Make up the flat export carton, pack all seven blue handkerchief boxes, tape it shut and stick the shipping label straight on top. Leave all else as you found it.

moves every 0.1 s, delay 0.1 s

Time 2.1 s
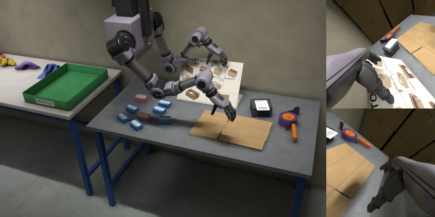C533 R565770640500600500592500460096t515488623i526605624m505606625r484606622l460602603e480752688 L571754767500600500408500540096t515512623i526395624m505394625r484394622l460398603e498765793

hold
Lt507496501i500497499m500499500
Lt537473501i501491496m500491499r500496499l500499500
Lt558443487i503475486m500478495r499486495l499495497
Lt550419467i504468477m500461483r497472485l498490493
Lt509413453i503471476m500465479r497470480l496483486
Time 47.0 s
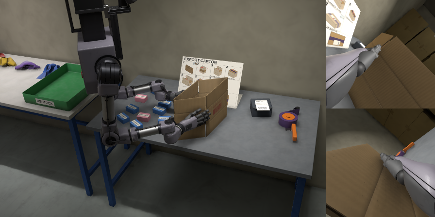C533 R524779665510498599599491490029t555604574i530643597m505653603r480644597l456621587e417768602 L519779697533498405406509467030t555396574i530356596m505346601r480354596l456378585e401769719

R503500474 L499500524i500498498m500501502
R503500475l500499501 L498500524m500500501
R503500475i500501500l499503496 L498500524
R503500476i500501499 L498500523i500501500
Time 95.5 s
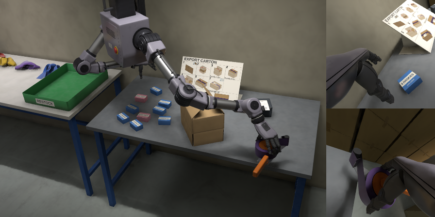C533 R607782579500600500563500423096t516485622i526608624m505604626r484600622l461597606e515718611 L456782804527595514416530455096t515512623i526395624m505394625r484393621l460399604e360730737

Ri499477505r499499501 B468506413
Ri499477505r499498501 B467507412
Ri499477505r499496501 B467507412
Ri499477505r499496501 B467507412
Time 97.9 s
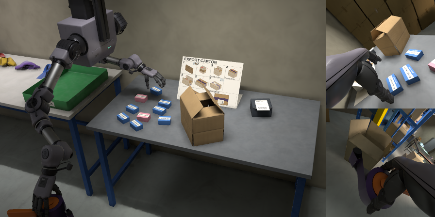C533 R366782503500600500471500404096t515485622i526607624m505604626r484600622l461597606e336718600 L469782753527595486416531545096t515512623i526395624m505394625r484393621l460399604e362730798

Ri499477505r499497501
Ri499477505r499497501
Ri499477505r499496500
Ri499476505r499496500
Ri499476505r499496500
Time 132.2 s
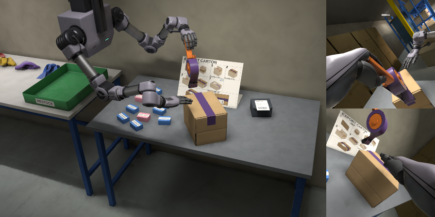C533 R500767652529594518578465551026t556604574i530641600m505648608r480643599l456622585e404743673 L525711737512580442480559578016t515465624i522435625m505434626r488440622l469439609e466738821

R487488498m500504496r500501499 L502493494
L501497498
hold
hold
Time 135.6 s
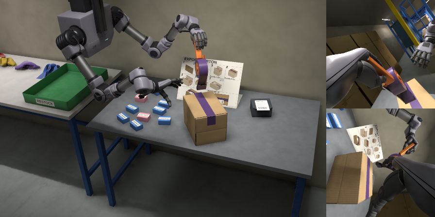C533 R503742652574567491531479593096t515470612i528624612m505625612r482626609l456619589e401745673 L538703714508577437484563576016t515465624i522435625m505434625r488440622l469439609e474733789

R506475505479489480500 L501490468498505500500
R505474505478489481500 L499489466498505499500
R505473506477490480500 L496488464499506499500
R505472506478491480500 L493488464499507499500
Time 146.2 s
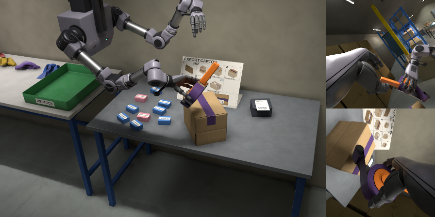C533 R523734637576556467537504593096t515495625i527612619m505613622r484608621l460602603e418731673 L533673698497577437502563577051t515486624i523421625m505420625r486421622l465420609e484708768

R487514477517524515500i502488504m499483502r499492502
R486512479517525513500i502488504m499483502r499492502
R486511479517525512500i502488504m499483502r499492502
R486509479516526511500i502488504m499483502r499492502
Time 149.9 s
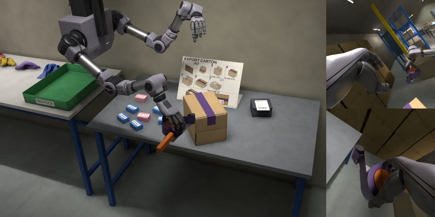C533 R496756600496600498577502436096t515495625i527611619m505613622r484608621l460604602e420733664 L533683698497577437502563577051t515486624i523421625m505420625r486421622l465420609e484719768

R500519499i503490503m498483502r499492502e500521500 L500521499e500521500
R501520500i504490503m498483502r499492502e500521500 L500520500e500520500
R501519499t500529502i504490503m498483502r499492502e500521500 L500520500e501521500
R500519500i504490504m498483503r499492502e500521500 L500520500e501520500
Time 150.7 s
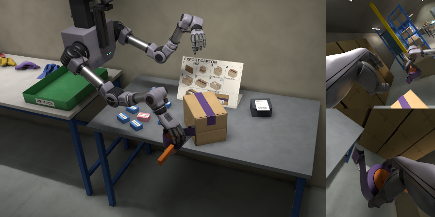C533 R496773600496600498577502436096t516495625i527612619m505613622r484608621l460604602e420748664 L533699698497577437502563577051t515486624i523421625m505420625r486421622l465420609e484734768

R501519499i504490503m498483502r499492502e500521500 L501520500e501520500
R500520499i504490503m498483502r499492502e500522500 L500521500e500521500
R500521499t499529502i504490503m498483502r499492502e500523500 L500522500e500522500
R500521500i504490503m498483502r499492502e500523500 L500522499e500522500
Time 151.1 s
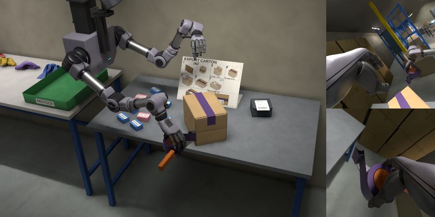C533 R496781600496600498577501436096t516495625i527611619m505613622r484608621l460604602e420757664 L533708698497577437502563577051t515486624i523421625m505420625r486421622l465420609e484743768

R500519500i504490504m498483502r499492502e500522500 L500521499e500521500
R501516500i504490503m498483502r499492502e501520500 L500518499e501519500
R501512499i504490503m498482502r499492502e501517499 L500514500e502515499
R501506499i504490503m498483502r499492502e501510499 L501507500
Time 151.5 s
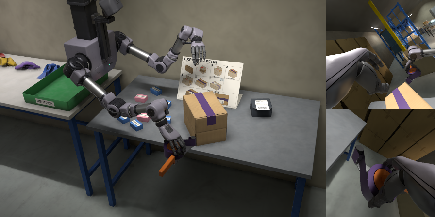C533 R496790600496600498577502436096t516495625i527612619m505613622r484608621l460604602e420766664 L533717698497577437502563577051t515486624i523421625m505420625r486421622l465420609e484752768

Ri504490503m498483502r499492502
Ri504490503m498483502r499492502
R500499500i504490503m498482502r499492502
Ri504490503m498482502r499492502
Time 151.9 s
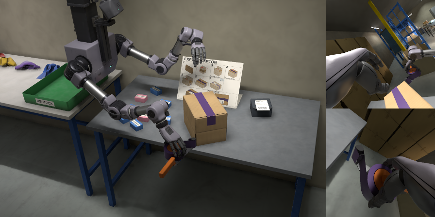C533 R497792600496600498577501436096t516495625i527611619m505613622r484608621l460604602e420768664 L533718698497577437502563577051t515486624i523421625m505420625r486421622l465420609e485754768

Ri504490503m498482502r499492502
Ri505490503m498483502r499492502 B501498502
Ri505490503m498483502r499492502 B503492508
Ri505490503m498482502r499492502 L500500499 B506484516
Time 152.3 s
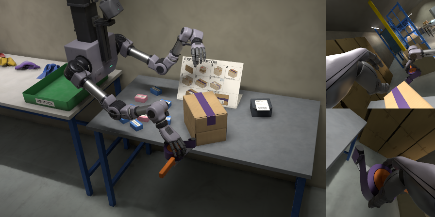C533 R496792600496600498577502436096t516495625i527611619m505613622r484608621l460604602e420769664 L533719698497577437502563577051t515486624i523421625m505420625r486421622l465420609e484754768

Ri505490503m498482502r499492502 B509476525
Ri505490503m498482502r499492502 B512468533
Ri505490503m498482502r499492502 B515461541
Ri505490503m498482502r499492502 B518454548
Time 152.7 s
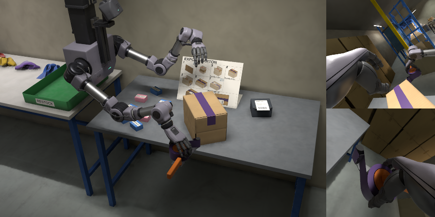C533 R507792598496600498582502443096t516495625i527611619m505613622r484608621l460604602e427769654 L536719699502577437495563577051t515486624i523421625m505420625r486421622l465420609e481754764

Ri505490503m498482502r499492502 B520448554
Ri505490503m498482502r499492502 B522443559
Ri505490503m498482502r499492502 B525439564
Ri505490503m498482502r499492502 B526437567
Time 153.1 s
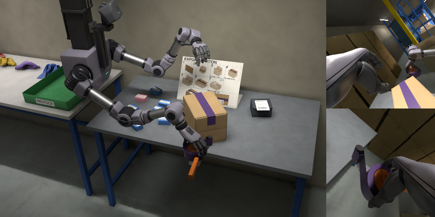C533 R528792597497600497590502456096t516495625i527611619m505613622r484608621l460604602e441769640 L540719701512577438483564575051t515486624i523421625m505420625r486421622l465420609e476754757

Ri505490503m498482502r499492502 B528432572
Ri505490503m498482502r499492502 B528432572
Ri505490503m498482502r499492502 B529430574
Ri505490503m498482502r499492502 B530430574
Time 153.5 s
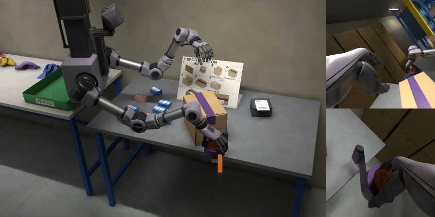C533 R551792601497600496596502472096t515495625i527611619m505613622r484608621l460604602e455768629 L545719705523577441470564571051t515486624i523421625m505420625r486421622l465420609e472754750

Ri505490503m498482502r499492502 B529431573
Ri505490503m498482502r499492502 B528434570
Ri505490503m498482502r499492502 B525438565
Ri505490503m498482502r499492502 B523443561
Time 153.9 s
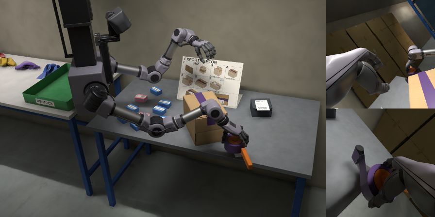C533 R578792610498600496600502493096t515495625i527611619m505613622r484608621l460604602e478768617 L550719711535577447456564563051t515486624i523421625m505420625r486421622l465420609e469754740

Ri505490503m498482502r499492502 B521447557
Ri505490503m498482502r499492502 B519451551
Ri505490503m497482502r499492502 B517456545
Ri505490503m497482502r499492502 B514465537
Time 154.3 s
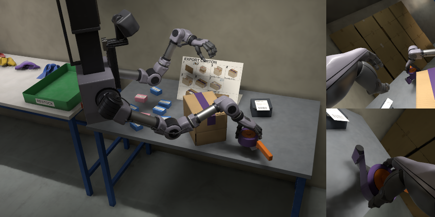C533 R597792621499600496599502510096t515495625i527611619m505613622r484608621l460604602e497769612 L553719716543577453446564555051t515486624i523421625m505420625r486421622l465420609e469754731

Ri506490503m497482502r499492502 B511472530
Ri506490503m497482502r499492502 B507480522
Ri506490503m497482502r499492502 B504488513
Ri506490503m497482502r499492502
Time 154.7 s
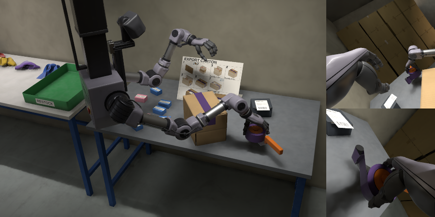C533 R607792629499600496598502519096t515495625i527611619m505613622r484608621l460604602e509769610 L554719719547577457441564550051t515486624i523421625m505420625r486421622l465420609e469754726

Ri506490503m497482502r499492502
Ri506490503m497482502r499492502
Ri506490503m497482502r498492502
Ri506490503m497482502r498492502
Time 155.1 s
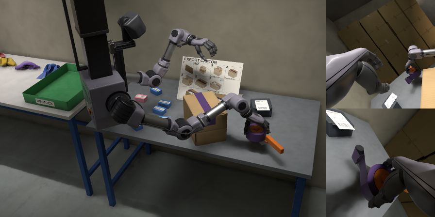C533 R607792629499600496598502519096t515495625i527611619m505613622r484608621l460604602e509769610 L554719720547577458441563550051t515486624i523421625m505420625r486421622l465420609e469754726

Ri506490503m497482502r498492502
Ri506490503m497482502r498492502
Ri506490503m497482502r498492502
Ri506490503m497482502r498492502
Ri506490503m497482502r498492502
R500500500i506490503m497482502r498492502
R500500497i506490503m497482502r498492502
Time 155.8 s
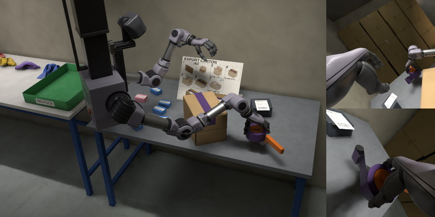C533 R607792629499600496598502519096t515495625i527611619m505613622r484608621l460604602e509769610 L554719720547577458441563550051t515486624i523421625m505420625r486421622l465420609e469754726

R499499493500501500500i506490503m497482502r498492502
R498498489i506490503m497482502r498492502
R497499488500502499500i506490503m497482502r498492502
R498499492i506490503m497482502r498492502
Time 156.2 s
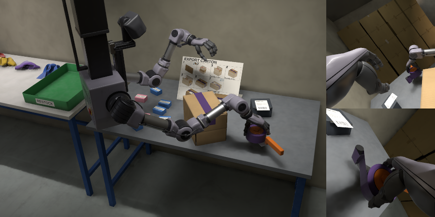C533 R606792626499600496598502518096t515495625i527611619m505613622r484608621l460604602e509770609 L554719720547577458441563550051t515486624i523421625m505420625r486421622l465420609e469754726

Ri506490503m497482502r498492502
Ri506490503m497482502r498492502
Ri506490503m497482502r498492502
Ri506490503m497482502r498492502
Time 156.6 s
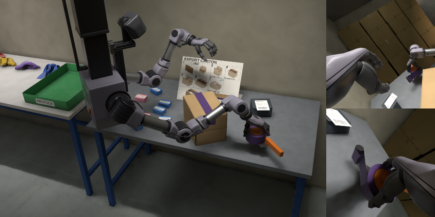C533 R606792625500600496598501517096t515495625i527611619m505613622r484608621l460604602e508771607 L554719720547577458441563550051t515486624i523421625m505420625r486421622l465420609e469754726

R500502499i507490503m497482502r498492502
R501507499i507490503m497482502r498492502
R501516499499499501500i507490503m497482502r498492502
R500524500i507490503m497482502r498492502
R500526500i507490503m497482502r498492502
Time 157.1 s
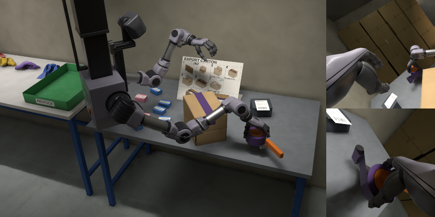C533 R606796624499600496598502518096t515495625i527611619m505613622r484608621l460604602e508772607 L554719720547577458441563550051t515486624i523421625m505420625r486421622l465420609e469754726

R500525500500499500500i507490503m497482502r498492502
R501521499i507490503m497482502r498492502
R501517499i507490503m497482502r498492502
R501511500i507490503m497482502r498492502
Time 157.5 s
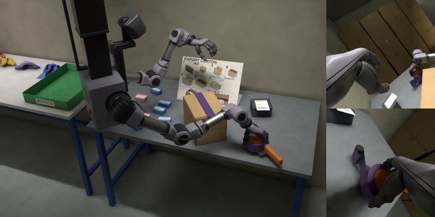C533 R606807624498600495598503519096t515495625i527611619m505613622r484608621l460604602e506775606 L554719720547577458441563550051t515486624i523421625m505420625r486421622l465420609e469754726

R500507500i507490503m497482502r498492502
R501503500i507490503m497482502r498492502
Ri507490503m497482502r498492502
R501498500i507490503m497482502r498492502
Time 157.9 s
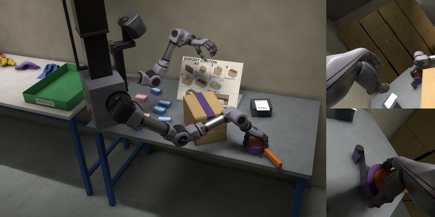C533 R606811624498600495598503519096t515495625i527611619m505613622r484608621l460604602e505775606 L554719720547577458441563550051t515486624i523421625m505420625r486421622l465420609e469754726

Ri507490503m497482502r498492502
Rt500526502i504492503m498484502r498493502
Rt500511502i503496502m498493502r499497501l500501500
Rt500499500i500500499m500501500r500501500
Ri500500499
Ri500501499m500501499r500501499l500501499
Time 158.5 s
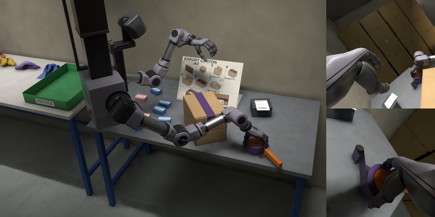C533 R606811624498600495598503519096t516493624i527612618m505614622r484608621l460604602e505775606 L554719720547577458441563550051t515486624i523421625m505420625r486421622l465420609e469754726

Rt500501500r500501499l500502499
Rt500499500i500503499m500502498r500502498l499503498
Rt500494499i501507496m500505496r499505497l499505496
Rt500486494i502513491m500507494r499508495l499504497
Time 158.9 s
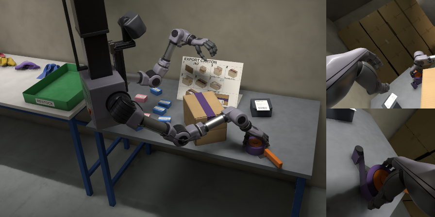C533 R606810624499600495598502519096t516491624i527614617m505616621r483610619l459607600e505775606 L554719720547577458441563550051t515486624i523421625m505420625r486421622l465420609e469754726

Rt499478489i502515489m500509492r499508494l498509493
Rt499482491i501511492m500506495r499508495
Rt500491496i501506496m500502499
Rt500498499i500502499m500499501
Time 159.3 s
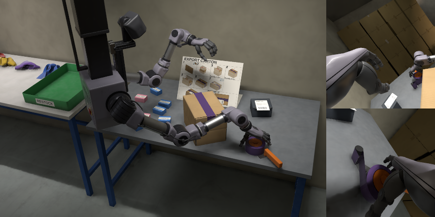C533 R606810624499600495598502519096t515472615i529630606m505625613r482620613l458614594e505775606 L554719720547577458441563550051t515486624i523421625m505420625r486421622l465420609e469754726

Ri500500501m500498502
Ri500498502m500498502
hold
Ri500497502
Ri500497502
Ri500497503
Ri500497503
hold
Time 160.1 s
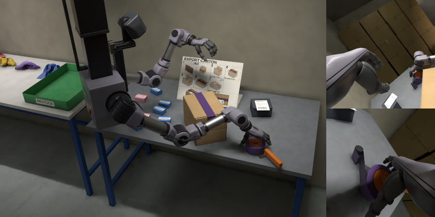C533 R606810624499600495598502519096t515471615i528627609m505622616r482622612l457615594e505775606 L554719720547577458441563550051t515486624i523421625m505420625r486421622l465420609e469754726

Ri500497502
Ri500497502
Ri500497503
Ri500497503
hold
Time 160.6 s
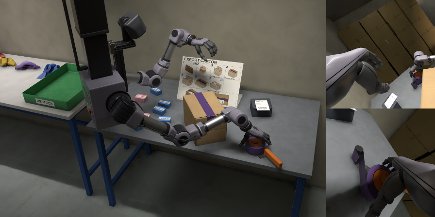C533 R606810624499600495598502519096t515471615i528622614m505622616r482622612l457615594e505775606 L554719720547577458441563550051t515486624i523421625m505420625r486421622l465420609e469754726

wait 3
R500499500
R500497500
R500487500
R500476500
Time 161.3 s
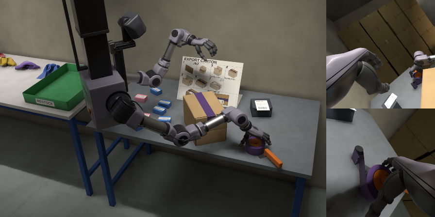C533 R606810624499600495598502519096t515471615i528621615m505622616r482622612l457615594e505775606 L554719720547577458441563550051t515486624i523421625m505420625r486421622l465420609e469754726

R500464500
R500457500
R501461500
R501472500
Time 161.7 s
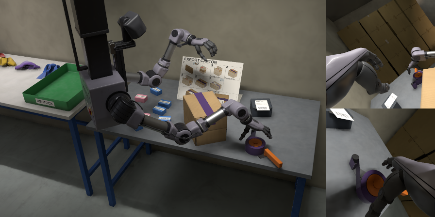C533 R606797624499600495598502519096t515471615i528621615m505622616r482622612l457615594e507772607 L554719720547577458441563550051t515486624i523421625m505420625r486421622l465420609e469754726

R500486500
R499494500
hold
R500500500
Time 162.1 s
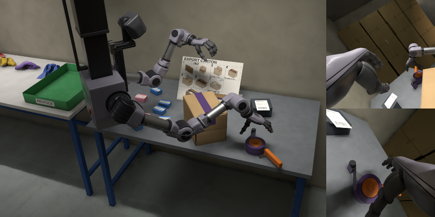C533 R606789624499600495598502519096t515471615i528621615m505622616r482622612l457615594e509770607 L554719720547577458441563550051t515486624i523421625m505420625r486421622l465420609e469754726

hold
hold
hold
R499501500
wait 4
Rt500502501i500497502m500498500r500499500
Rt500508504i499492506m500494504r500496502l500499500
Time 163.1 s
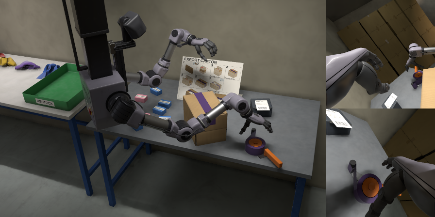C533 R606789624499600495598502519096t515471615i528621615m505622616r482622612l457615594e509770607 L554719720547577458441563550051t515486624i523421625m505420625r486421622l465420609e469754726

Rt500513506i499489507m500489507r501491506l501496504
Rt500514506i499488507m500490507r501492506l502492506
Rt500509504m500490506r501489507l502490507
hold
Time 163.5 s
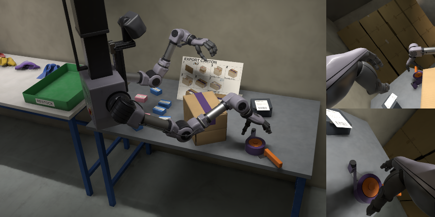C533 R606789624499600495598502519096t515486622i526608624m505610624r483612619l459606600e509770607 L554719720547577458441563550051t515486624i523421625m505420625r486421622l465420609e469754726

hold
hold
R498501499501496501500r500499500 L499507501500501500500t500502500i500497500m500498500r500497500l499497500
R495502497503491502500 L498517503501503501500t500506500i501494500m500494500r499493500l499494500
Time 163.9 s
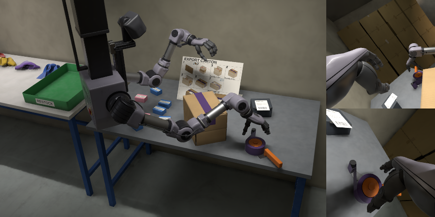C533 R606789624499600495598502519096t515488623i526606624m505607625r484607622l460602603e509770607 L554719720547577458441563550051t515486624i523421625m505420625r486420622l465420609e469754726

R489503495506484504500 L496531506501505501500t500509500i501491500m500491500r499491500l499494501
R484503494508479505500 L494540507501506501500t500511500i501490500m500489500r499490500l499494500
R480503494510474504500 L491547508501507501500t500511500i501489500m500489500r499490500l499494499
R477503494511472503500 L489549508501507501500t500511500i501489500m500489500r499489500l498490496
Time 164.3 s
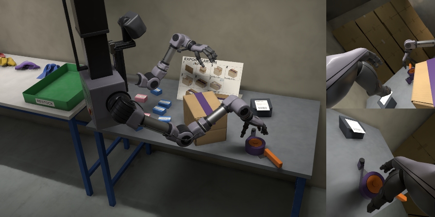C533 R601790623493600503590505543096t515488623i526606624m505606625r484606622l460602603e509772601 L552732722543579456444562555072t515497624i524410626m505409625r485409622l463412609e465759728

R475503495512472501500 L487549508501507501500t500511499m500489500r499489500
R474503495513472499500 L486548508500507501500t500510499i501492499m500490500r499490500l498493497
R471503496514473498500 L484546506500508500500i501494499l499493497
R470503496515473496500 L483545506499507500500l499493497
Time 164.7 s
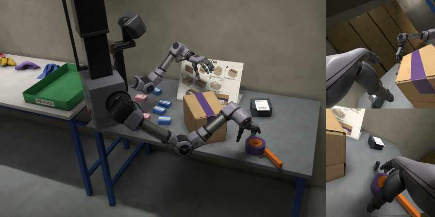C533 R589792621490598517563493578096t515488623i526606624m505606625r484606622l460602603e507777581 L545754725537579452451561562096t515512623i526396625m505395625r484395622l461402606e455769731

R468503497516474495500 L481544506499507500500
R466503497516475494500 L480543506499506500500
R465504497517476493500 L480540505498506499500
R464504498519477492500 L479540505498506499500
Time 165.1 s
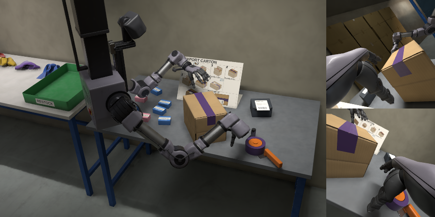C533 R577792620489594532534473590096t515488623i526606624m505606625r484606622l460602603e503779569 L538770727534578448456562565096t515512623i526395625m505394625r484394622l460398603e449775733

R463504497519478491500 L477538504498505498500
R461505497520478490500 L476538504498505498500
R461505496521481491500 L476535504497504498500
R463505496520483492500 L477531504497504499500
